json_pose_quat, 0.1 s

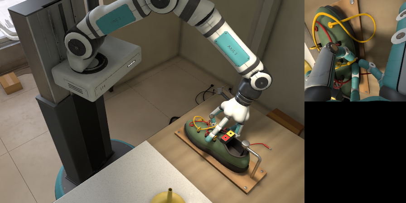R 600 98 53, -23 -31 -92, 96 9 -27, 16, tips 0 -15 132, 113 -37 129, 9 13 133, -9 13 132, -113 -37 129. Base. Camera 730 -590 825, -39 61 -69, 84 54 0
{"arm": {"position": [0.600, 0.098, 0.053], "rotation": [0.017, 0.645, 0.738, -0.196], "gripper": 0.016, "thumb": [0.000, -0.015, 0.132], "index": [0.113, -0.037, 0.129], "middle": [0.009, 0.013, 0.133], "ring": [-0.009, 0.013, 0.132], "little": [-0.113, -0.037, 0.129]}, "base": [0.000, 0.000, 0.000]}

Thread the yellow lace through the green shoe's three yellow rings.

{"arm": {"position": [0.599, 0.097, 0.052], "gripper": 0.009, "thumb": [0.000, -0.012, 0.133], "middle": [0.007, 0.010, 0.133], "ring": [-0.007, 0.009, 0.132], "little": [-0.112, -0.037, 0.130]}}
